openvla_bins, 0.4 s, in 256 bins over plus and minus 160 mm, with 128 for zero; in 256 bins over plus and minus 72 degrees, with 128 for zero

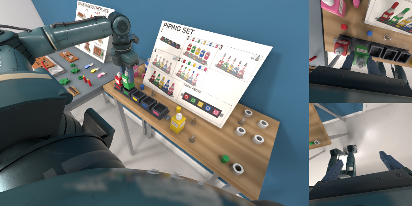R 415 209 63, 0 70 72, 75 48 -46, 110. L -117 -112 585, 0 70 71, 75 47 -47, 37. Base. Camera 432, 0 -70 -72

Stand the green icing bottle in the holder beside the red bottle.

128 128 128 128 128 128 255 127 131 132 128 127 128 79 128 128 128
